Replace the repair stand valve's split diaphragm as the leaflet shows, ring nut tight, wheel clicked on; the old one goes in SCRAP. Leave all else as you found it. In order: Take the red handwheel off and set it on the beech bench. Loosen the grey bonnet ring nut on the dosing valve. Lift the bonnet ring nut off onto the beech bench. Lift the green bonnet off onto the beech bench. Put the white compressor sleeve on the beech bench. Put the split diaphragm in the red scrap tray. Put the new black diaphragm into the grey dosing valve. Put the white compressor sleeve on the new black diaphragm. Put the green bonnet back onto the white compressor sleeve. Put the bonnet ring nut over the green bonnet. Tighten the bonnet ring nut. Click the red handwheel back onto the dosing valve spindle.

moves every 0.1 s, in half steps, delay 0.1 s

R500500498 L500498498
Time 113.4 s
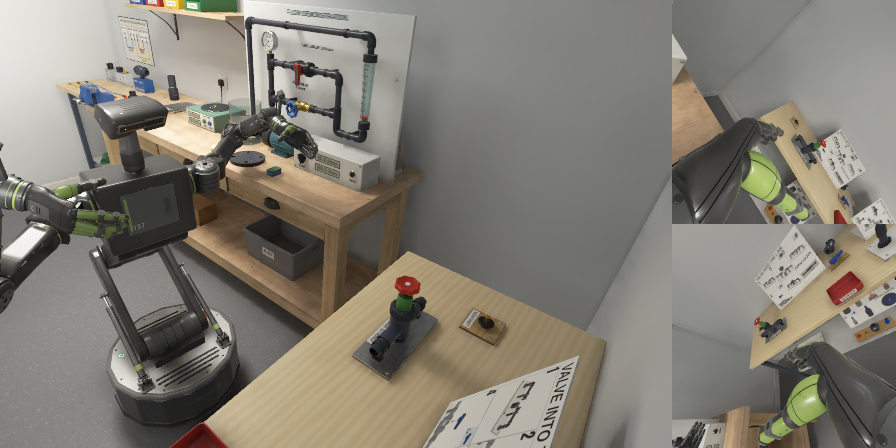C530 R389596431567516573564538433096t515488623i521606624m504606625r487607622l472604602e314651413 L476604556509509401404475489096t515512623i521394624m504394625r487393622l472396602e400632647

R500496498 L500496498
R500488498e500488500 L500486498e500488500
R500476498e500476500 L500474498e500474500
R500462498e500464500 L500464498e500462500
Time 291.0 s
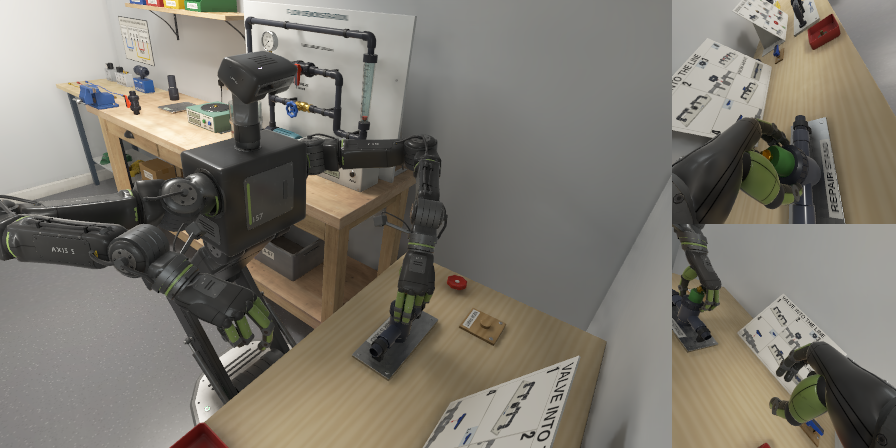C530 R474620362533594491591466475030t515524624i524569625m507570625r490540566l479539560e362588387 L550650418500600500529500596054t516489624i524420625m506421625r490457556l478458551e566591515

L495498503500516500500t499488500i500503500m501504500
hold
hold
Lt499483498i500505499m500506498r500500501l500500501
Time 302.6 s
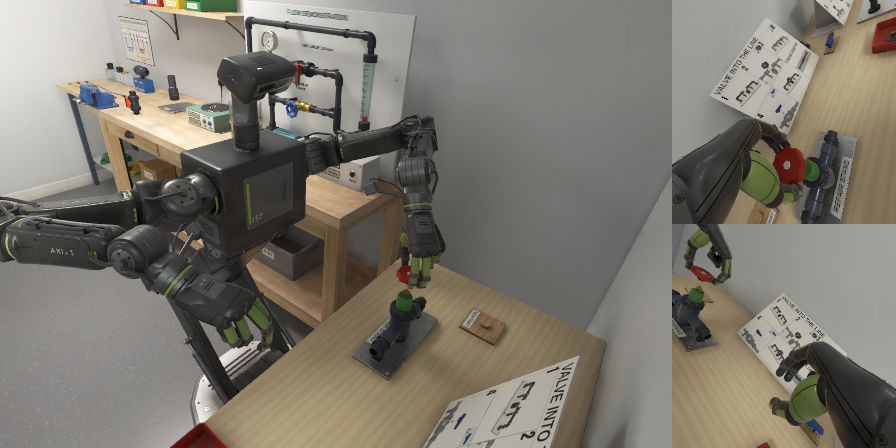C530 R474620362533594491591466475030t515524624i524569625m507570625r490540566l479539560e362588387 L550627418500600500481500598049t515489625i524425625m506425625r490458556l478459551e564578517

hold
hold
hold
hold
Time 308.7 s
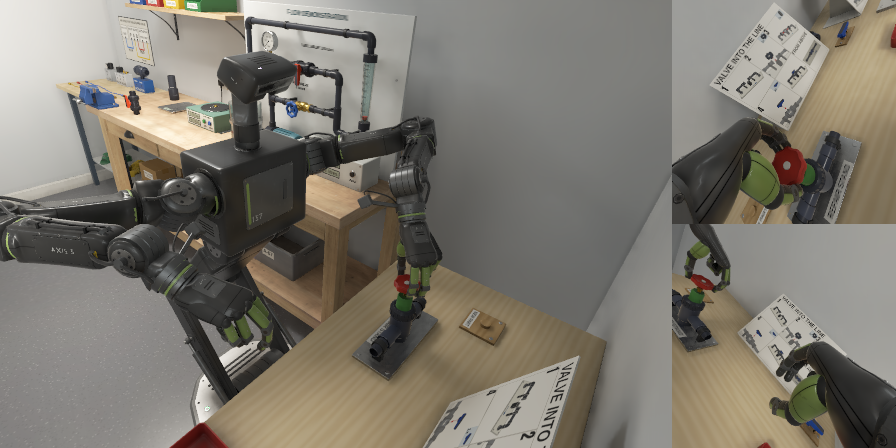C530 R474620362533594491591466475030t515524624i524569625m507570625r490540566l479539560e362589387 L550631417501600500474501596049t515490624i524426625m506426625r490458556l478459551e564579515

L500498502500530500500
L502498500500520500500
hold
L501500502
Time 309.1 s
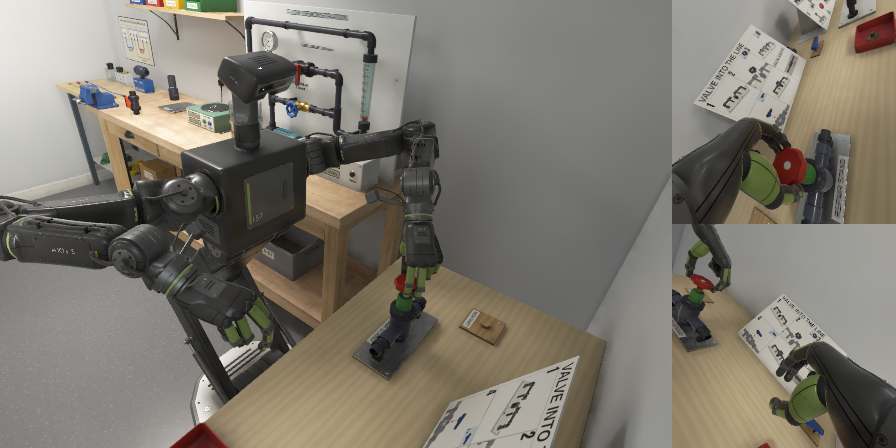C530 R474620362533594491591466475030t515524624i524569625m507570625r490540566l479539560e362588387 L550631417500600500494500600049t516490624i524426625m506426625r490458556l478459551e564581515

L501500504
L500500506
L499500506
L497500505
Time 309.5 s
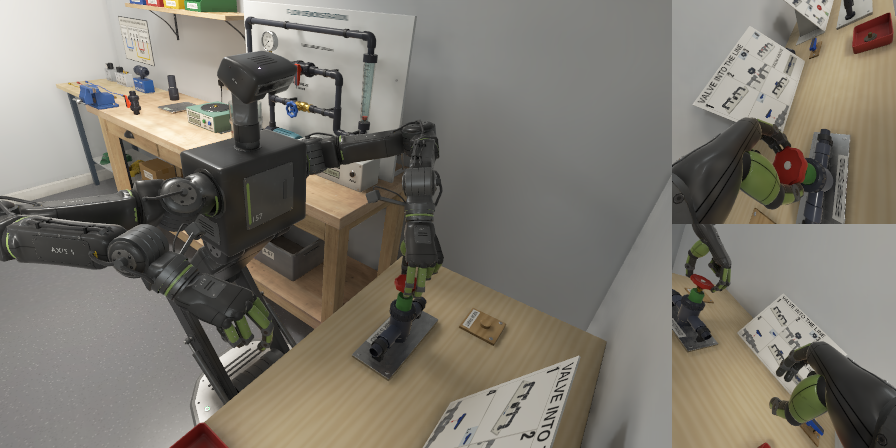C530 R474620362533594491591466475030t515524624i524569625m507570625r490540566l479539560e362588387 L550631417500600500494500600049t516490624i524426625m506426625r490458556l478459551e564582516

L495500505
L495500503
L496500501
L498500500
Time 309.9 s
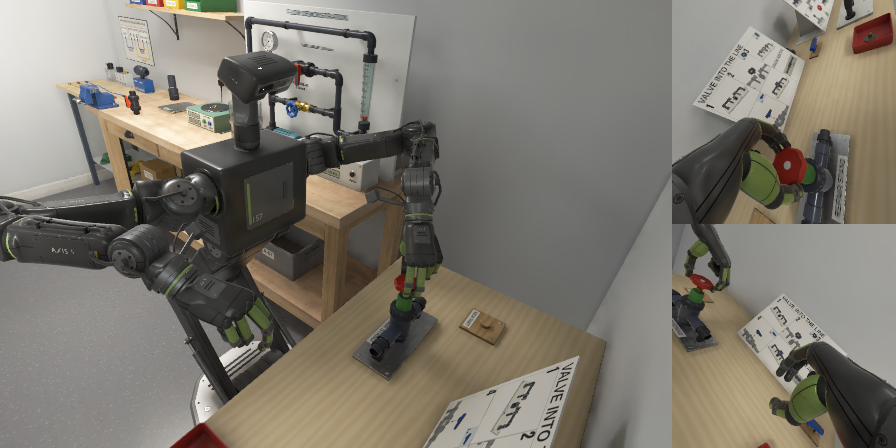C530 R474620362533594491591466475030t515524624i524569625m507570625r490540566l479539560e362588387 L550632417500600500494500600049t516490624i524426625m506426625r490458556l478459551e564582516

L499500498
L500500498
L502500500
L501500502
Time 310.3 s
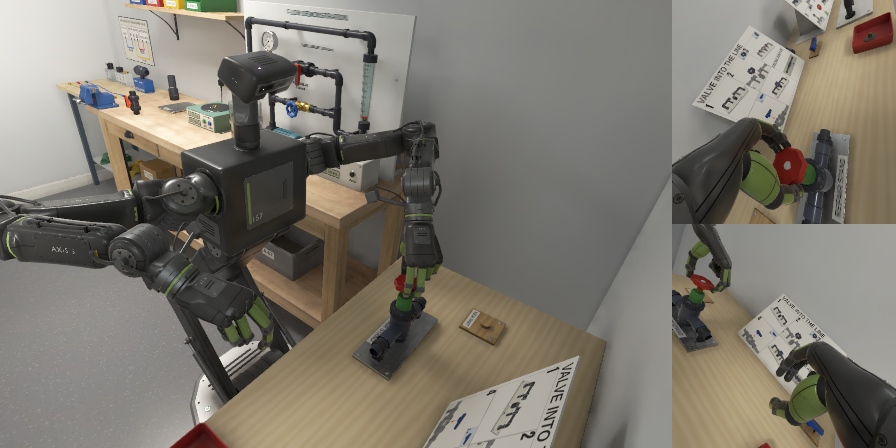C530 R474620363533594491591466475030t515524624i524569625m507570625r490540566l479539560e362588387 L550632417500600500494500600049t516491624i524426625m506426625r490458556l478459551e564582515

L499502504
L497506503
L499508504
L500508502
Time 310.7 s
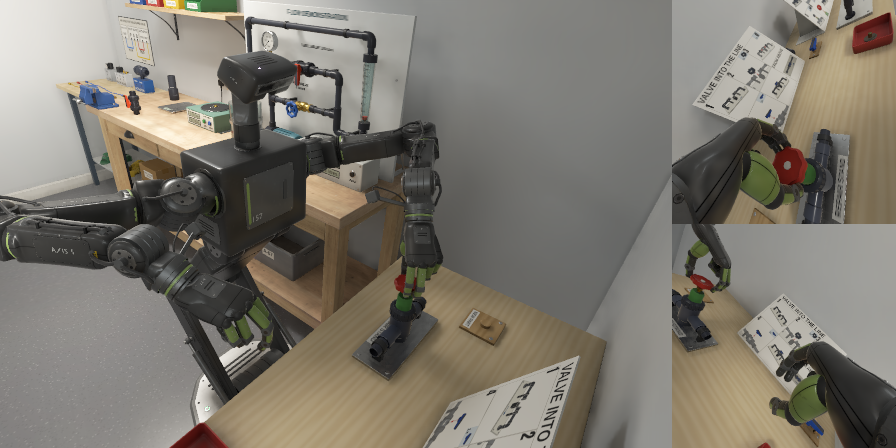C530 R474620362533594491591466475030t515524624i524569625m507570625r490540566l479539560e362588387 L550632417500600500494500600049t516490624i524426625m506426625r490458556l478459551e565582516

hold
hold
L500502502500486500500
L500498502500474500500
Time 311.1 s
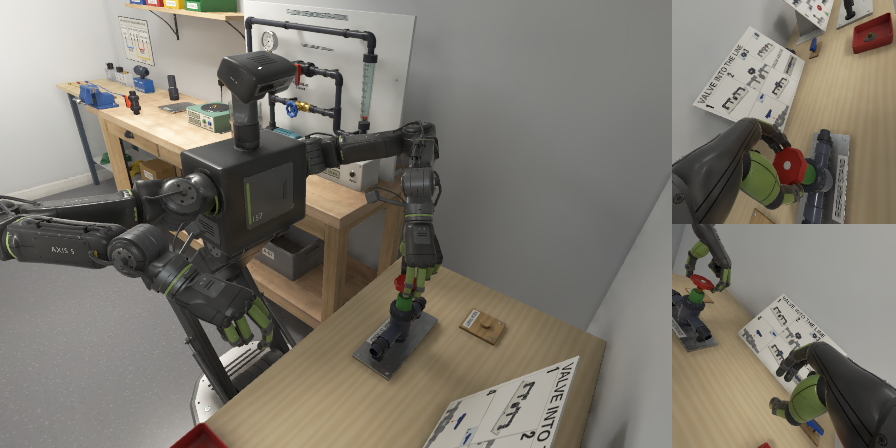C530 R474620363533594491591466475030t515524624i524569625m507570625r490540566l479539560e362588387 L550632417500600500493500600049t516490624i524426625m506426625r490458556l478459551e565582516

L502498500500480500500
L502500499
L501500502t502465493m499514496
L503500505
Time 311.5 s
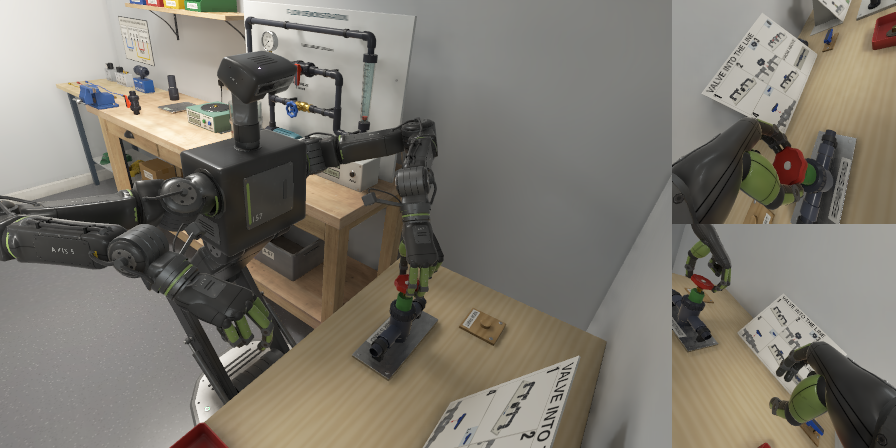C530 R474620363533594491591466475030t515524624i524569625m507570625r490540566l479539560e362588387 L550631417500600500481500598049t516491624i524426625m506427625r490458556l478459551e564580515

L500500506
L498500508
L496500507
L495500505
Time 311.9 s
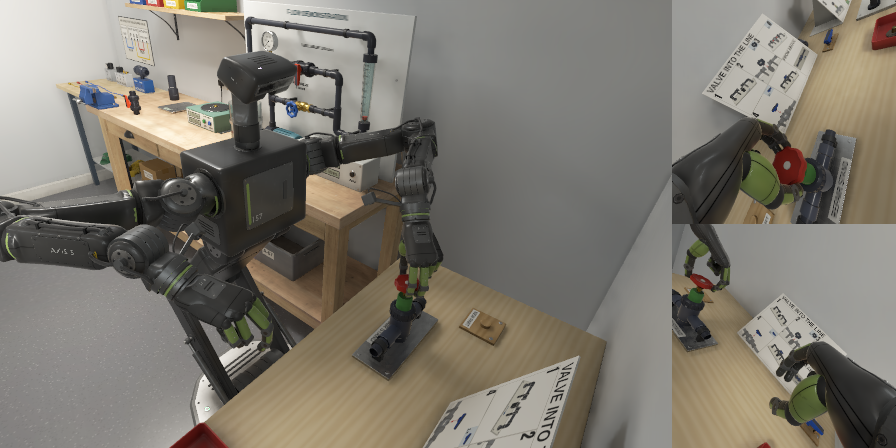C530 R474620362533594491591466475030t515524624i524569625m507570625r490540566l479539560e362588387 L550631417500600500481500598049t515490624i524426625m505426625r490458556l478459551e564580516

L493502502
L494502499
L497502497
L500502498e498496493
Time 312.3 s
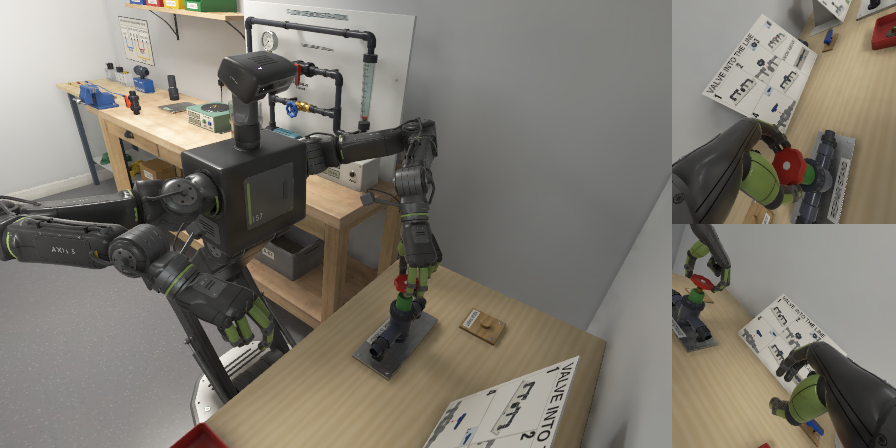C530 R474620363533594491591466475030t515524624i524569625m507570625r490540566l479539560e362588387 L549631417501600500481500598049t514490624i524426625m505426625r490458556l478459551e564580515

L502502499
L504502499
L501502502
L499502504
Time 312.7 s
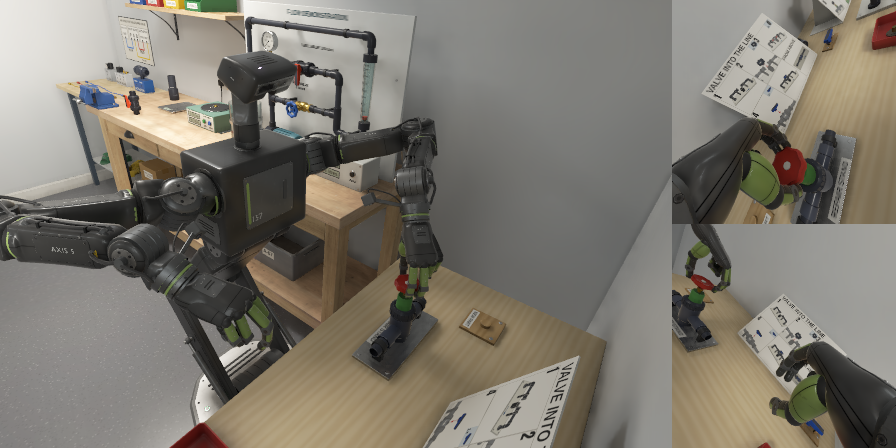C530 R474620363533594491591466475030t515524624i524569625m507570625r490540566l479539560e362588387 L550631417500600500481500598049t515490624i524426625m505426625r490458556l478459551e564579515

L499506504
L499510504
hold
hold
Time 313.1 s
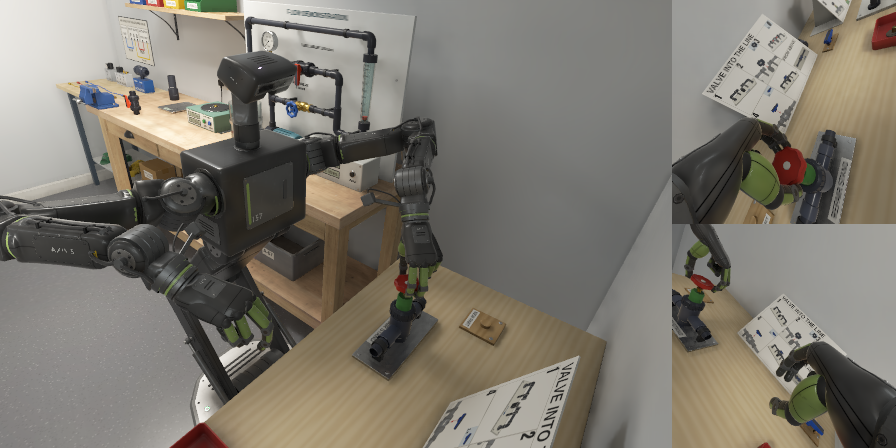C530 R474620362533594491591466475030t515524624i524569625m507570625r490540566l479539560e362588387 L550632417501600500482501598049t515490624i524426625m505426625r490458556l478459551e564579515

hold
L500500502
L500490502501504502500
L500490502500524502500
L500492502498546500500
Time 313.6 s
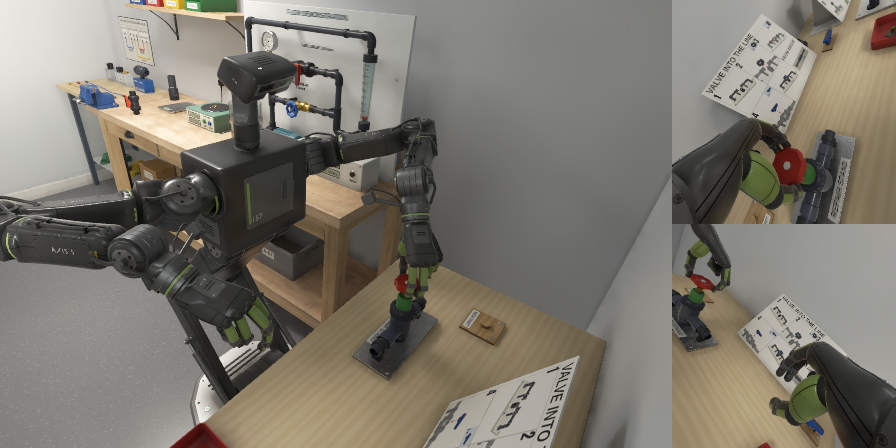C530 R474620362533594491591466475030t515524624i524569625m507570625r490540566l479539560e362588387 L550631417500600500483500598049t515490624i524426625m505426625r490458556l478459551e564579515

L499494504498556500500
L500496502500554500500
L500498502500534500500
hold
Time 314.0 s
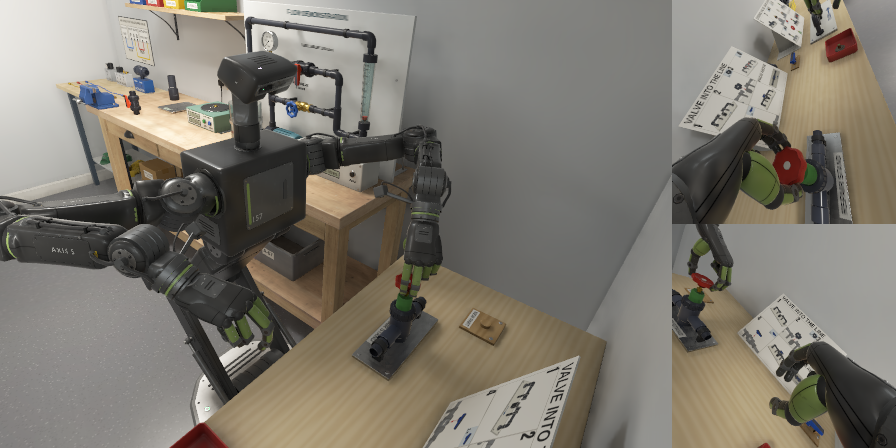C530 R474620363533594491591466475030t515524624i524569625m507570625r490540566l479539560e362588387 L550630417500600500519500598049t515490624i524426625m505426625r490458556l478459551e565586515

hold
hold
hold
hold
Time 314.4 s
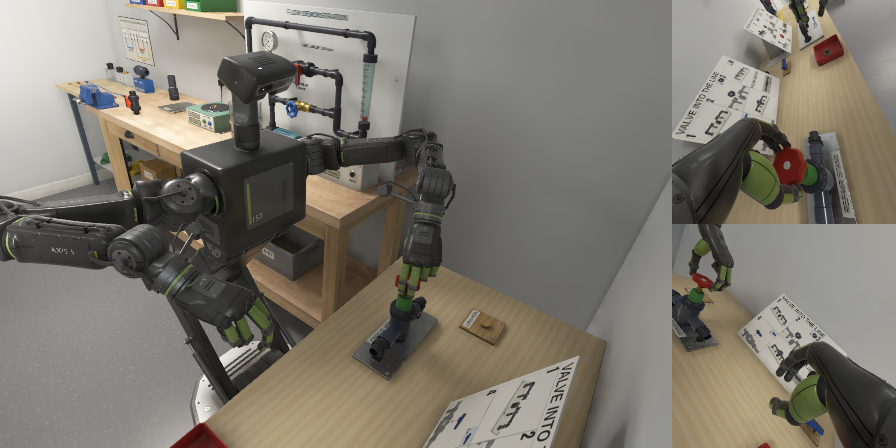C530 R474620362533594491591466475030t515524624i524569625m507570625r490540566l479539560e362588387 L549630417500600500525500597049t515490624i524426625m505426625r490458556l478459551e565587514

L501504504
L499510504e500498502
L499512504
L499508504
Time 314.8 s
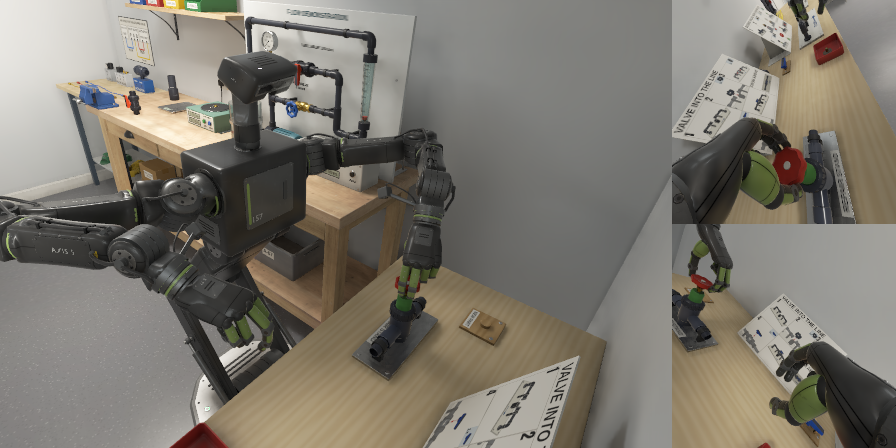C530 R474620362533594491591466475030t515524624i524569625m507570625r490540566l479539560e362588387 L550632417500600500524500597049t515490624i524426625m505426625r490458556l478459551e566587514

hold
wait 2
L500506502t505457488i497520495m500518493
L500512502t505455487i497521495m500519493
L500516502t505454487
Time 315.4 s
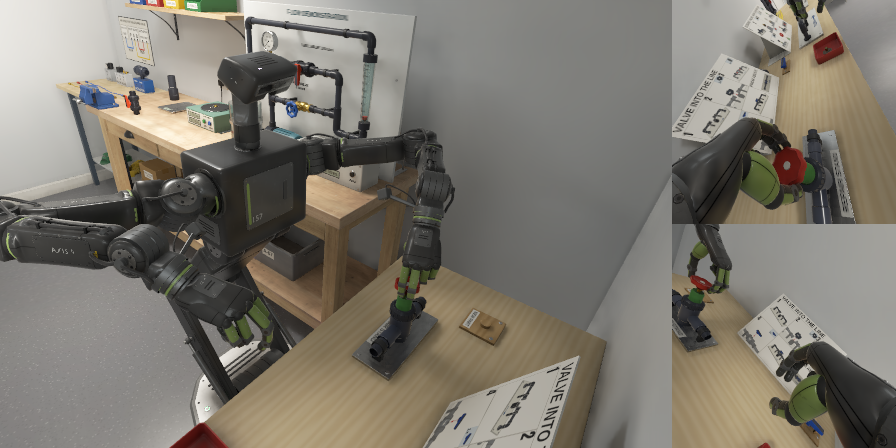C530 R474620362533594491591466475030t515524624i524569625m507570625r490540566l479539560e362589387 L550633417500600500524500597049t515490624i524426625m505426625r490458556l478459551e566587515

L498522501
L500526502
L500530502t504455487m500520493
hold
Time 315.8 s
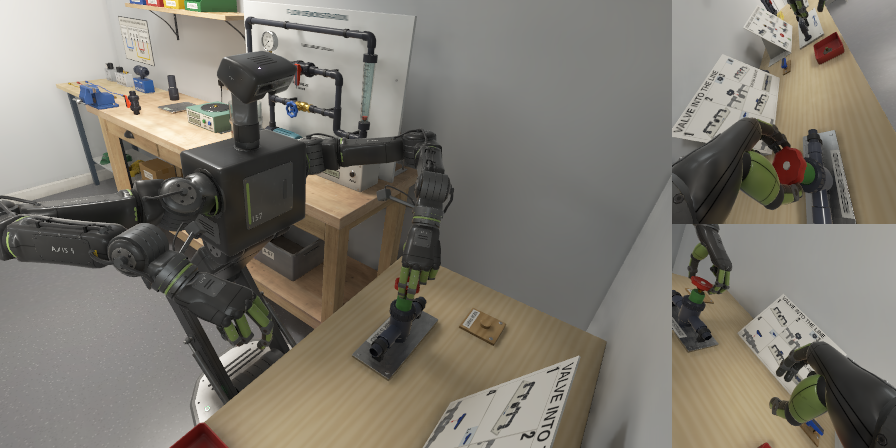C530 R474620363533594491591466475030t515524624i524569625m507570625r490540566l479539560e362589387 L550633417501600499524501597049t515490624i523426625m505427625r490458556l478459551e566588515

hold
L500518502
L500508502
L500498502
L498490501
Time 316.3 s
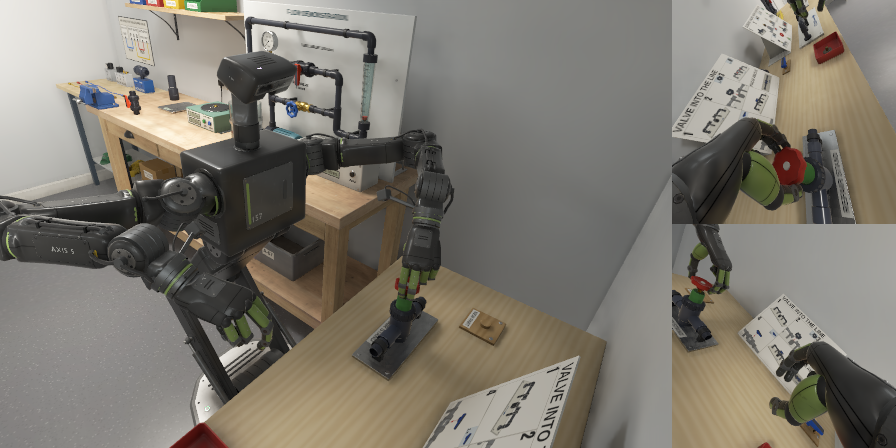C530 R474620363533594491591466475030t515524624i524569625m507570625r490540566l479539560e362589387 L550633417500600500524500597049t515490624i523427625m505427625r490458556l478459551e566588515

L498490501
hold
hold
Lt502465493i499516496m500515495
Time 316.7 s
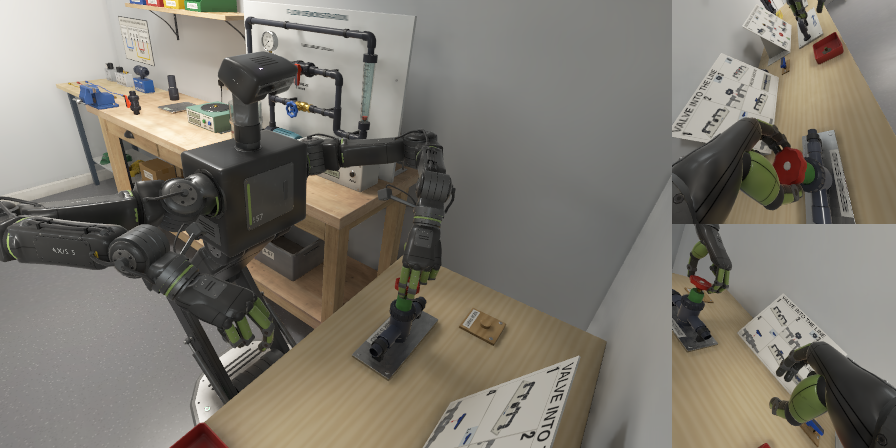C530 R474620362533594491591466475030t515524624i524569625m507570625r490540566l479539560e362589387 L550633417500600500525500597049t515490624i523426625m505427625r490458556l478459551e566588515

Lt501488499i500506499m500505498
Lt500501500i500499500m500499500
Lt500503500i500497500m500497500
Lt500504499i499495500m500495500
Lt500511499i500483500m500482500r500500503l500500503
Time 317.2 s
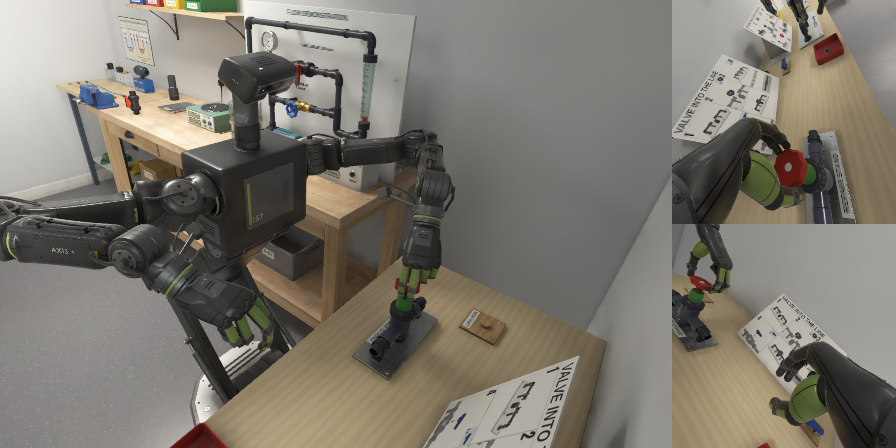C530 R474620362533594491591466475030t515524624i524569625m507570625r490540566l479539560e362588387 L549632417500600500525500597055t515494624i524424625m505425625r490458556l478459551e566587515

Lt500511499i500483500m501483500r500501504l500501503
Lt500505500r500502507l501502506
L501500504t500499501r500501504l500501503
Lt500496501r500499504
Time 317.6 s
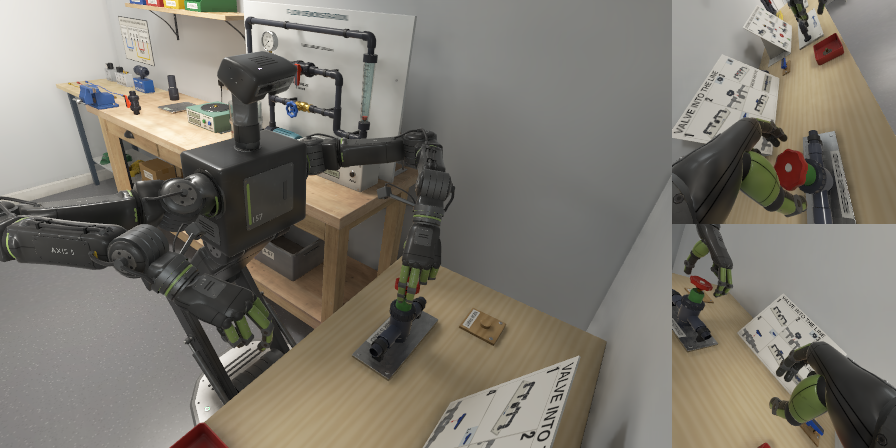C530 R474620362533594491591466475030t515524624i524569625m507570625r490540566l479539560e362589387 L549632417500600500525500597081t515503624i524407625m506408625r490459562l478460555e566587514

L501494504r500500502l500500502
L500476506498498500500r500500502
L499454512496494499500
L499442529492484500500r500501501l500500502e497466538
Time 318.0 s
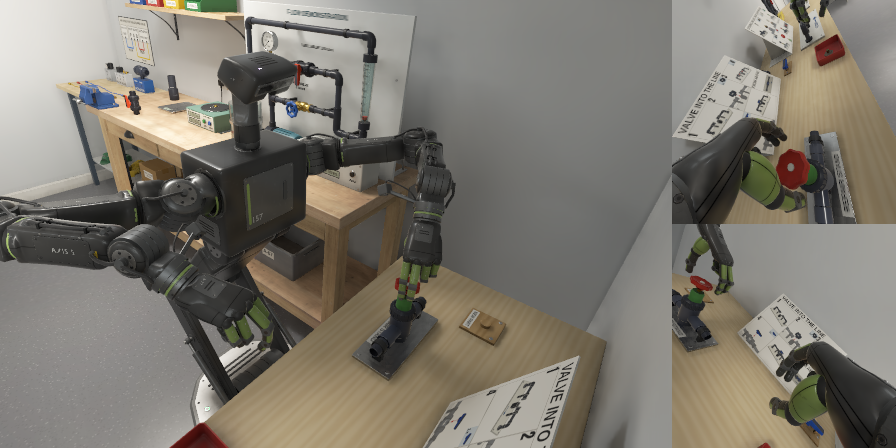C530 R474620362533594491591466475030t515524624i524569625m507570625r490540566l479539560e362589387 L549629417500600499523501597078t515500624i524407625m506407625r490459564l478460558e565587515

L501438544488474499500r500501501
L503448552486468499500l501500501
L503460554486466499500r500500501l501501501
L501466554484466498500
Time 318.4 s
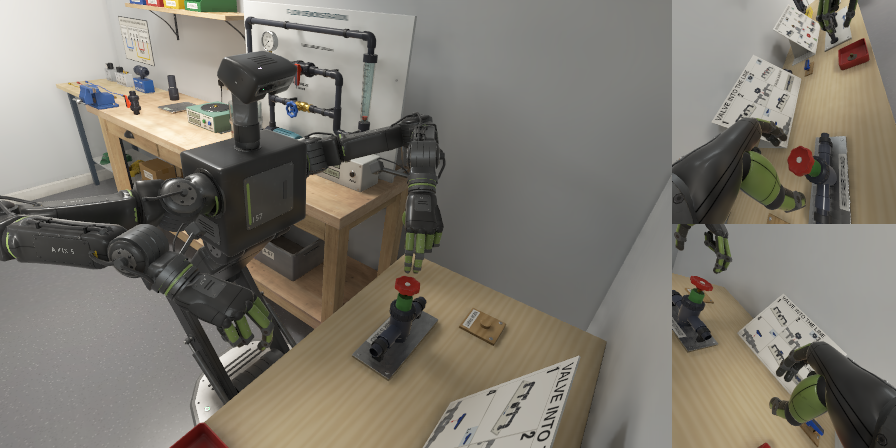C530 R474620363533594491591466475030t515524624i524569625m507570625r490540566l479539560e362588387 L550617426502600490504509599078t515500624i524407625m506407625r490460566l478460559e565580527

L501468554484468498500
L501468554486468499500
L501468554486466499500
L501468552484466498500
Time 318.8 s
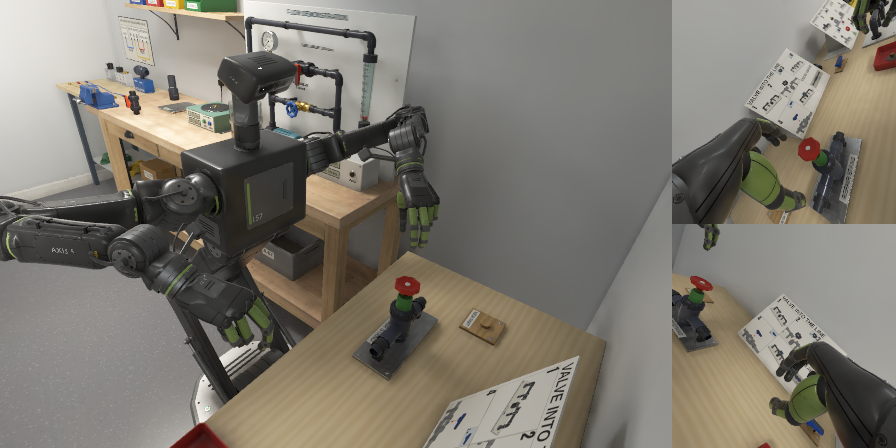C530 R474620362533594491591466475030t515524624i524569625m507570625r490540566l479539560e362588387 L550610437508598480479521595078t515500624i524407625m506407625r490460566l479461560e562578542

L501470552484468498500
L500470549486470499500
L501474544488472499500
L501484527494482499500
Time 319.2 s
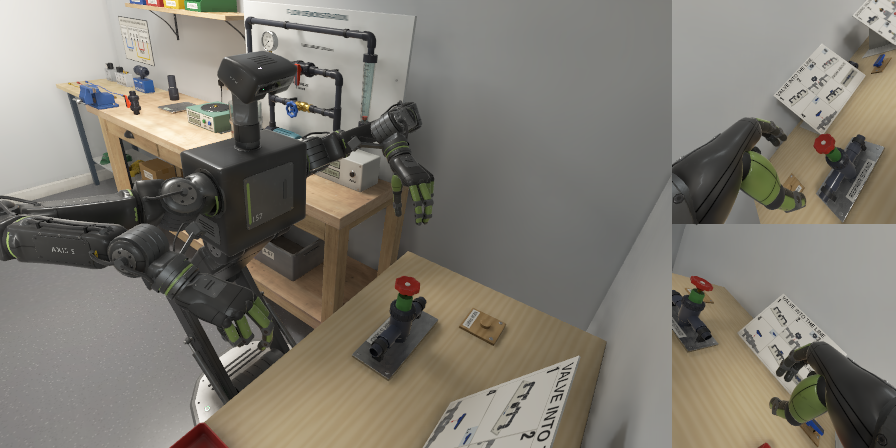C530 R474620363533594491591466475030t515524624i524569625m507570625r490540566l479539560e362588387 L551603447515594471458533585078t515500624i524407625m506407625r490460566l479461560e559578553

L499494510498494500500
Le496492501
hold
hold
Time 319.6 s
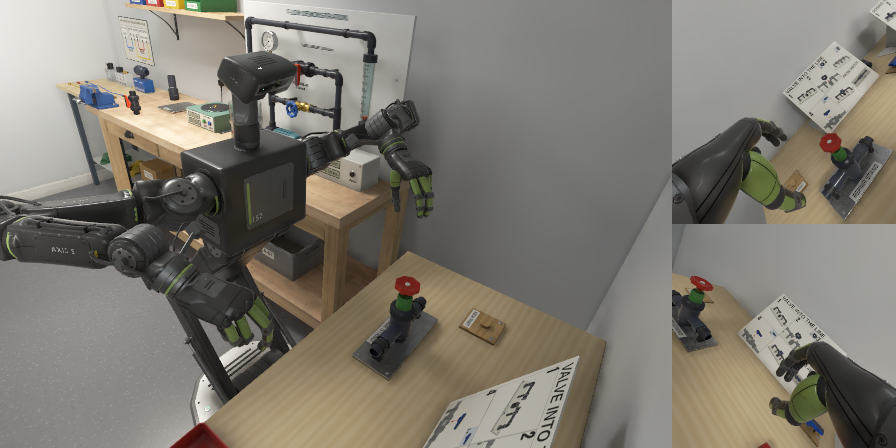C530 R474620363533594491591466475030t515524624i524569625m507570625r490540566l479539560e362588387 L551602449517594470454535582078t515500624i524407625m506407625r490460566l479461560e558578555

hold
hold
hold
hold
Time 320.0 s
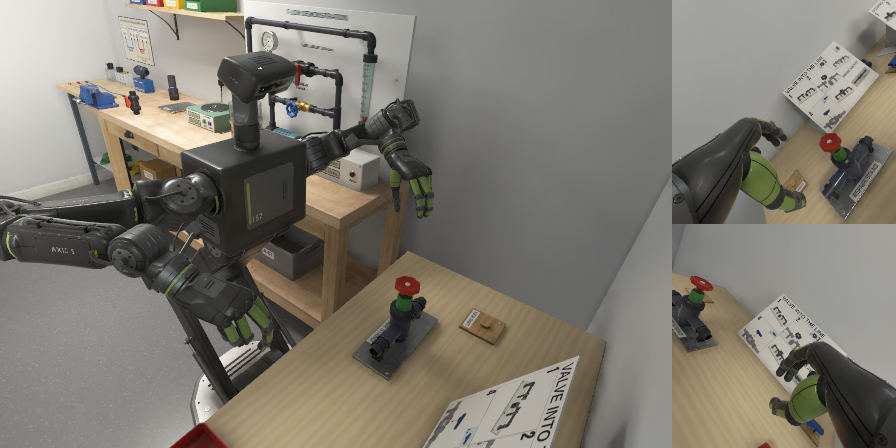C530 R474620363533594491591466475030t515524624i524569625m507570625r490540566l479539560e362588387 L551602449517594470454534582078t515500624i524407625m506407625r490460566l479461560e558577555

hold
hold
hold
hold
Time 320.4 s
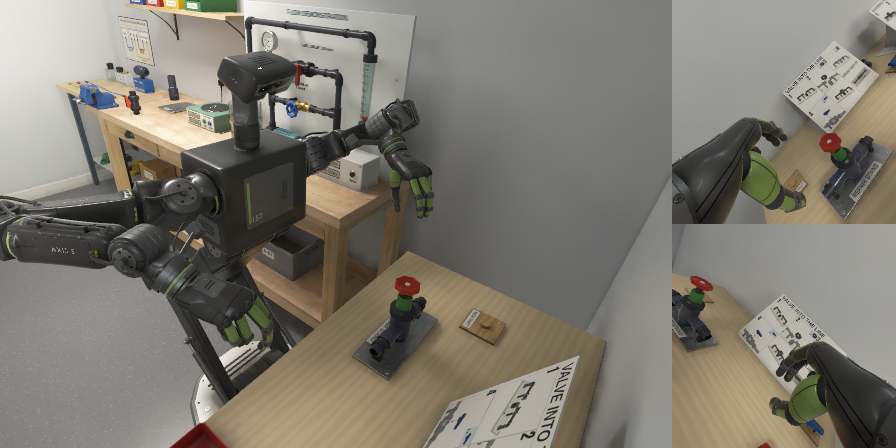C530 R474620363533594491591466475030t515524624i524569625m507570625r490540566l479539560e362588387 L551602449517594470454534582078t515500624i524407625m506407625r490460566l479461560e558577555

done
